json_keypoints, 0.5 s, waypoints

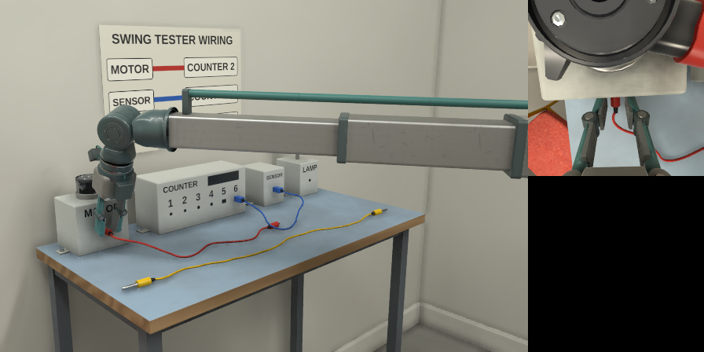R 935 606 61, 34 0 -94, 0 -100 0, 25. Base. Camera -83 1112 426, 71 -66 -23, -68 -73 0
{"arm": {"points": [894.4, 605.8, 174.1, 935.2, 628.3, 61.3, 935.2, 583.6, 61.2]}, "base": [0.0, 0.0, 0.000]}

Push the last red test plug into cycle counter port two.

{"arm": {"points": [857.2, 541.1, 211.4, 896.6, 558.1, 97.1, 890.0, 513.4, 97.1]}, "base": [0.1, 0.0, 0.000]}
